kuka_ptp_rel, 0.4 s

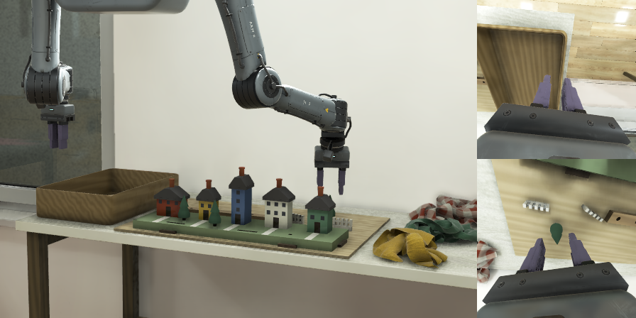R joints 3 9 23 73 -39 -66 -5, 449 -398 116, 20 7 -98, -34 94 0, 48. L joints -12 -5 28 110 15 -97 -50, 302 418 210, 0 0 -100, 12 99 0, 25. Torso joints 704. Base. Camera -1636 -990 517, 91 38 -15, 39 -92 1

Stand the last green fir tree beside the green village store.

R: PTP_REL {A1 2.90, A2 2.65, A3 -6.23, A4 -10.94, A5 7.32, A6 8.04, A7 -2.95}
